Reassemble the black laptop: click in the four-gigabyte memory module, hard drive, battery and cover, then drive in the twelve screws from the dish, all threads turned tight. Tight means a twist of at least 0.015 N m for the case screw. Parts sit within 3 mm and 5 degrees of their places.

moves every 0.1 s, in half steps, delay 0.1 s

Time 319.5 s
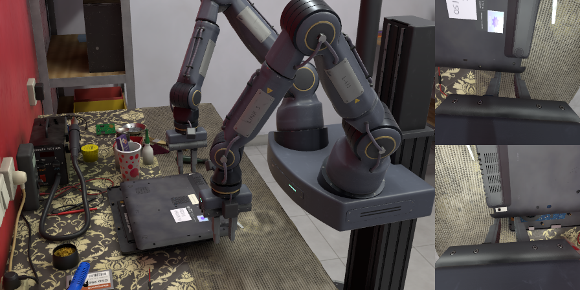C524 R476679583500600496404499471026e499556624 L502679498498600503596501529026e541552488

B506491501
B506491501
B507491501
B506492501
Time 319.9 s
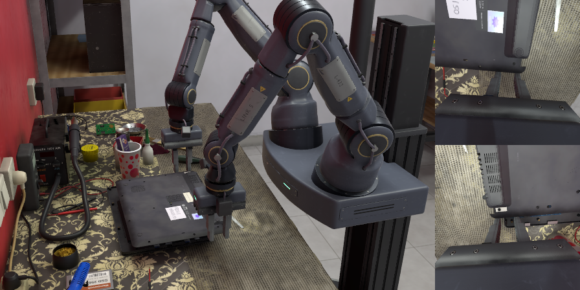C524 R472679585500600496404499471026e495556627 L498679501498600503596501529026e537552490

B506492501
B506492501
B506492501
B506492501
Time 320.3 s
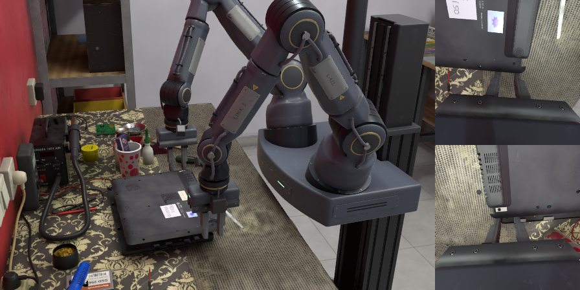C524 R469679588500600496404499470026e492556629 L495679503498600503595501530026e534552493

B506492501
B505492500
B505493500
B504494501
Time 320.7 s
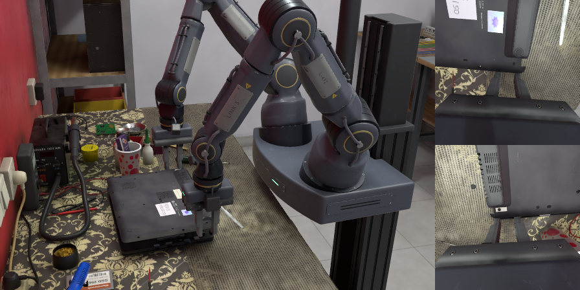C524 R466679590500600496405499470026e488556632 L492679505498600503595501530026e531552495

B504495501
B503496501
B503496500
hold
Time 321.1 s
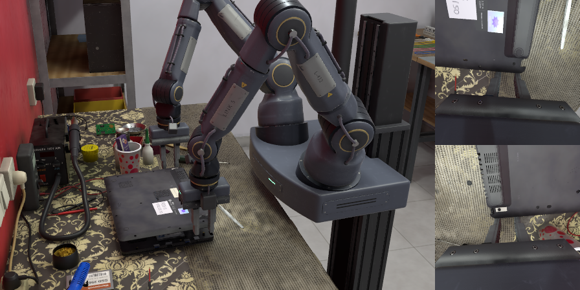C524 R464679591500600496405499470026e486556633 L490679506498600503595501530026e529552497

B502498500
hold
hold
hold
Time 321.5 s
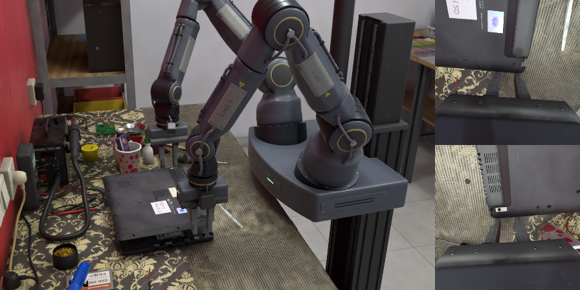C524 R463679591500600496405499470026e486556633 L489679507498600503595501530026e529552497

R508498497 L500496514
R511496504496500501500 L502496522
R511496506 L500496524502502502500
R511496506 L502496522
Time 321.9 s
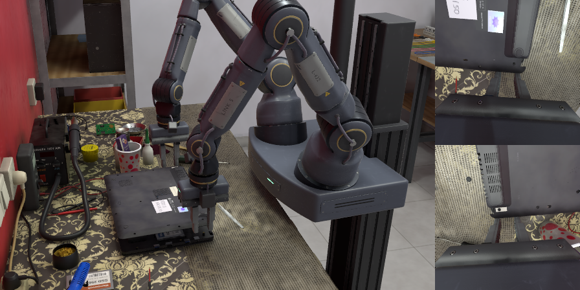C524 R464678594500600496404499471026e487555635 L490678509498600503596501530026e528551498

L501496518
hold
hold
hold
R505510491 L497510509
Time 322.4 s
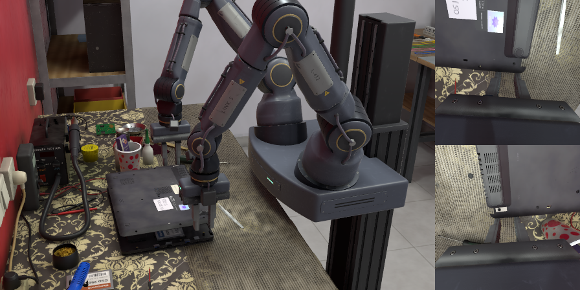C524 R465678595500600496404499471026e487555635 L490678510498600503596501529026e529551499

R505522491 L497522509
R505528491 L495528507
R504526489 L497526507
R505522491 L499522508
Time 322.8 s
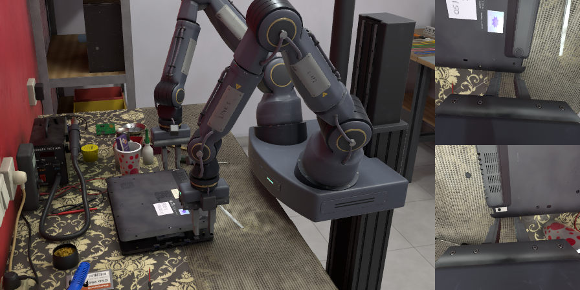C524 R465683595500600496404499471026e484558633 L490683510498600503596501529026e524554499

R505518491 L497518509
R505516491 L497516509
R504514489 L497514509
R505508491 L497508509
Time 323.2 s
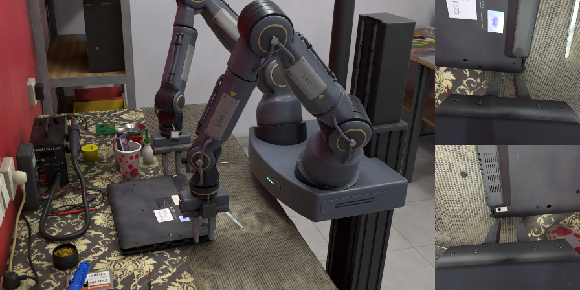C524 R465687595500600496404499471026e481560630 L490687510498600503596501529026e521557499

hold
hold
R502502498500500500500 L501502504500500502500
R501502504502500500500 L502502500500500500500
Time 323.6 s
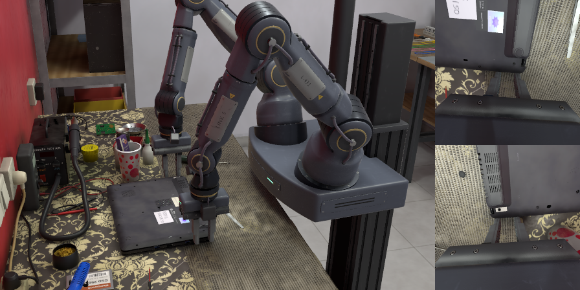C524 R465688595500600496404499471026e481560630 L490688510498600503596500529026e521557499

R499502508504498499500 L505502495498500498500
R500502510504498499500 L507502491495500497500
R499500506504500501500 L507502491
R501502504 L501500496496500499500
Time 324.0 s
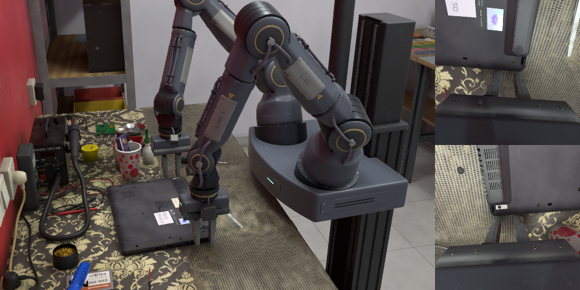C524 R464689596501600499404500470026e481560629 L491688509500600501596499529026e520557501

R502504502502500500500 L502504498
R502504502 L502506500
R502504500 L502504502
R502502498
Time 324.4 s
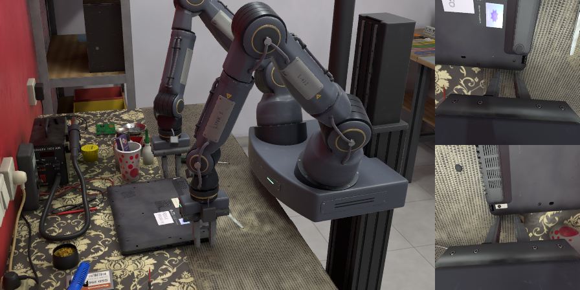C524 R464689597501600500404501471026e480561628 L491689508501600500596499529026e519558502

R503500495 L501500504
R503498493 L499500506
R505498493 L497498509
R503500493 L499498508
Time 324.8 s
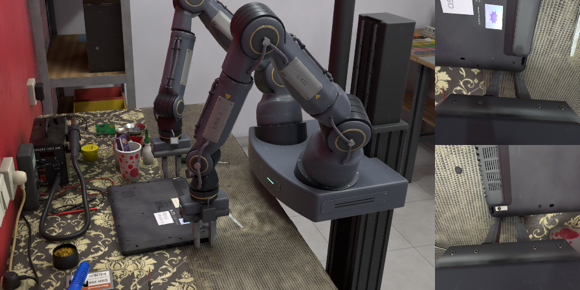C524 R465690596501600500404501471026e480561627 L491690509501600500596499529026e518558503

R503500495 L499500506
R503498495 L499500506
R503498495
hold
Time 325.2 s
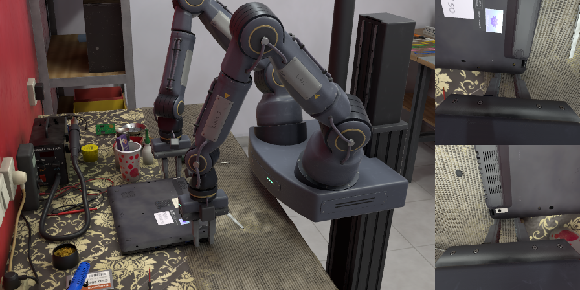C524 R465690595501600501404501471026e480561627 L490689510501600499596499529026e518558503

hold
R501494504498498500474 L502496500502500502474
R501488508 L505488495
R510474498 L508472509
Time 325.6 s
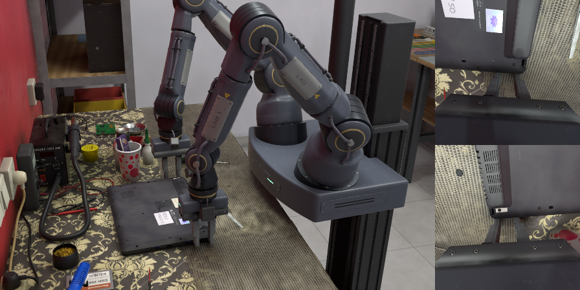C524 R465689595500600500405501470026e480561627 L491689510501600500596499529025e518558503

R527462477 L510462533
R550468459 L518470560
R569484450 L527484579
R562500457 L528500572
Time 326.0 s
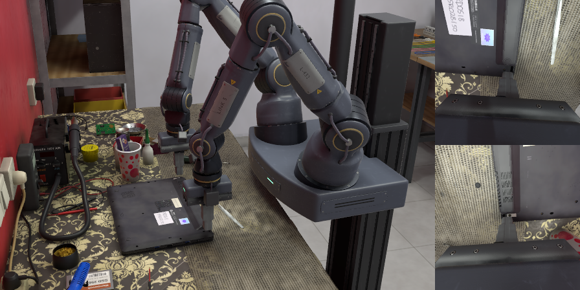C524 R472683589500600500405500470000e485556626 L493683519500600500596500529000e522553507

R547514468 L521514553
R529528481 L513530530
R515536493 L508538511
R502526500 L502526502
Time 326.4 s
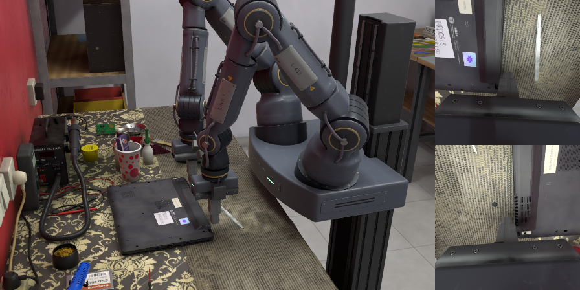C524 R481688583500600500405501470000e485557613 L497688528501600500596499529000e517555518

R498512500 L498510500
R496502499 L496500499
R494500499 L495500497
R494498499 L493500497
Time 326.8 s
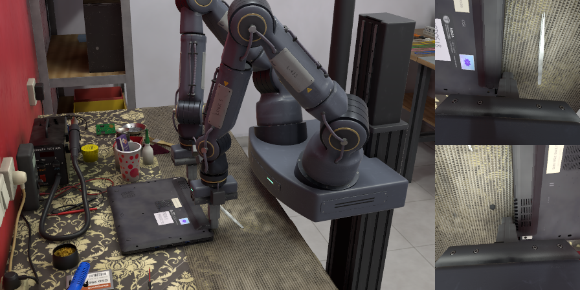C524 R480690583500600500405500470000e484558612 L496690528501600500596500529000e516556518

R496498499 L496498499
R498498498 L498498500
hold
hold
hold
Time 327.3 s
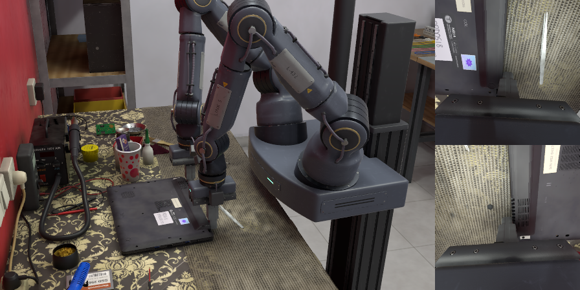C524 R479690583501600500405501470000e483559612 L496690528501600500596499529000e515556518

hold
R500500498
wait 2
R508500499 L504498501
R512494502 L511492504
R511472502 L513472504
R500454498 L500456500
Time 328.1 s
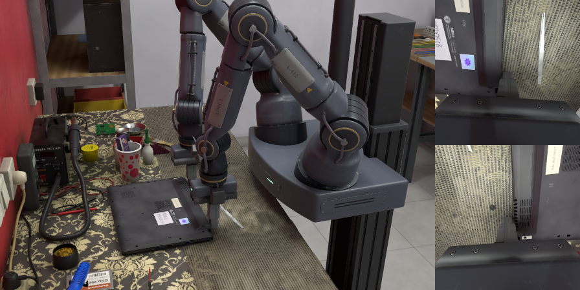C524 R480689583501600500405501470000e484558612 L497688528501600500596499529000e516555518

R466462479 L462462488
R428480457 L423478476
R408494446 L401492468
R405498443 L397498466
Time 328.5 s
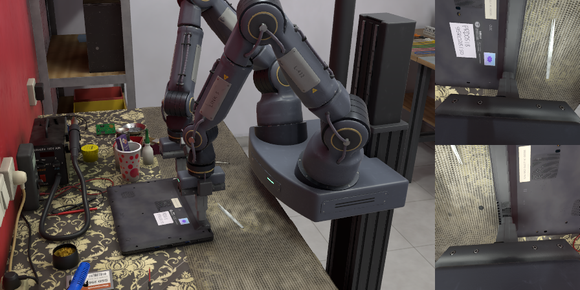C524 R467682575501600500405501470000e482559618 L483682524501600500596499529000e519555510

R408498444 L399500468
R408498444 L399498468e462542488
R408500446 L400498470e462546492
R406500445 L398500470
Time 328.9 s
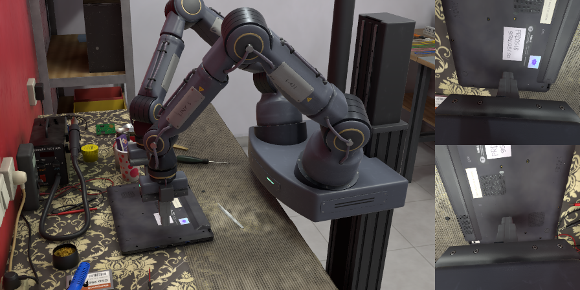C524 R447682563501600500405501470000e474570613 L460682517501600500596499529000e511564507

R408500446 L399500468
R408500444 L399500468
R421506452 L417508473
R437516464 L434516481
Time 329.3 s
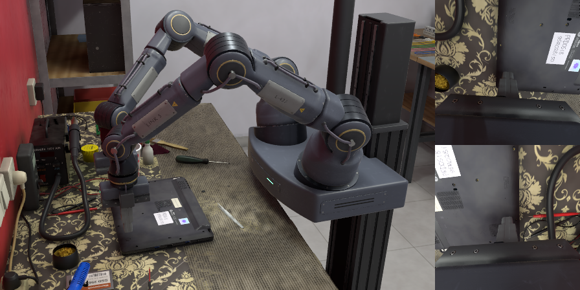C524 R427683552501600500405501470000e469583604 L440683511501600500596499529000e502577505

R466530479 L464530490
R487538492 L487538496
R500526500 L500526500
R505512503 L504510501
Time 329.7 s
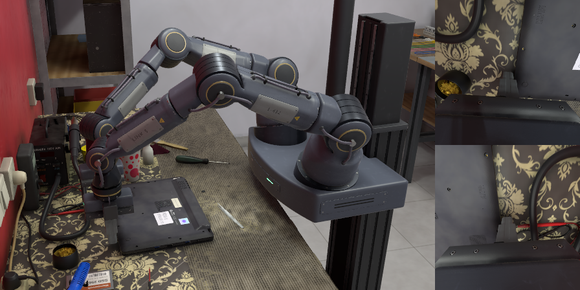C524 R423690549501600500405501470000e467591601 L435690509501600500596499529000e498585505

R507502503 L507500503
R509498503 L509500503
R509498503 L509498503
R509498503 L509498503
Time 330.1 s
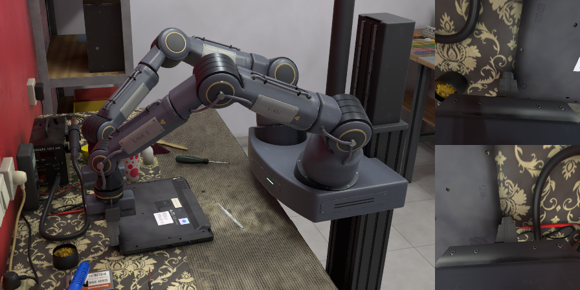C524 R424690550500600500405500470000e467590601 L436690510501600500596499529000e499584505

hold
hold
hold
R500498500 L498496500
R494494499 L493492497
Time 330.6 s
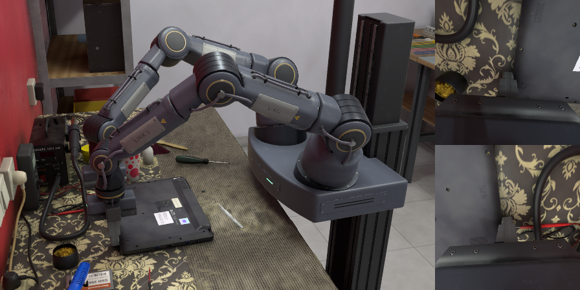C524 R424690550500600500405500470000e467590601 L436690510500600500596500529000e499584505

R491478497 L493472497
R500464498 L498446498
R512460500 L502416500
R526466500 L506398499
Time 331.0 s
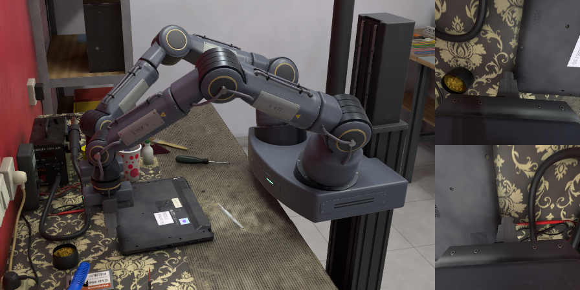C524 R423685549500600500405500470000e467588601 L435682509500600500596500529000e500581505

R538480498 L506392499
R544490497 L506390499
R548494496 L508388497
R548494496 L510392496500498500500
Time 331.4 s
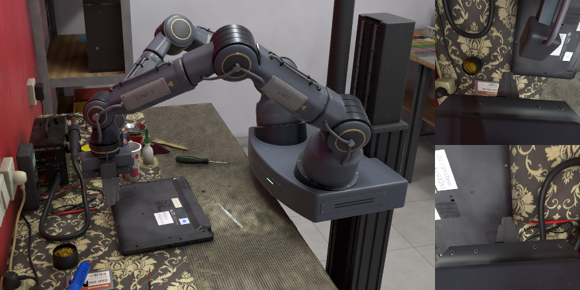C524 R432681549500600500405500470000e471580603 L436655508500600500596500529000e509567505

R548496496 L519396493500494500500
R548494496 L534406484500486500500
R548494498 L560442470500470500500
R548494496 L584478456500454500500
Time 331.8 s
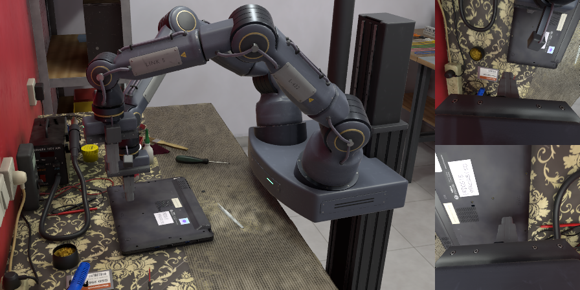C524 R442680548500600500405500470000e474575602 L443637505500600500592500540000e519557504

R550496496 L599496447500448500500
R548496496e510484500 L597498449500448500500
R546498496e508488499 L597498449500448498500
R544504497 L597500449500448498500
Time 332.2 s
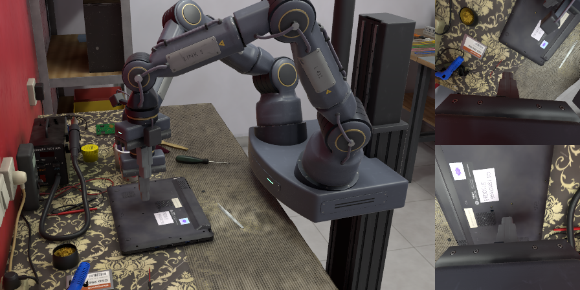C524 R453680547500600500405500470000e476571602 L464636493500600500569500573000e536546499

R532520499 L597500447500448500500
R520532501 L599498447500448500500
R510522500 L599498447500448500500
R504506501 L597498449500448498500
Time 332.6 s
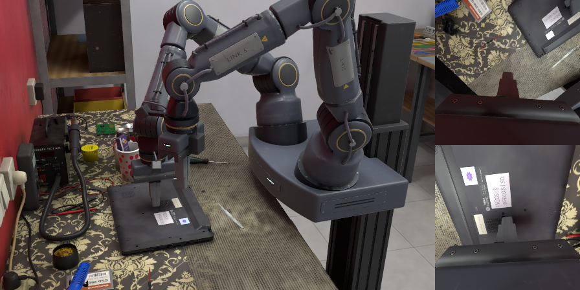C524 R458685546501600500405501470000e476572599 L485637482499600500536500593000e553541497

R500500502 L599498449500446498500
L599498449500448500500
L599498449500448500500
L597498451500448498500
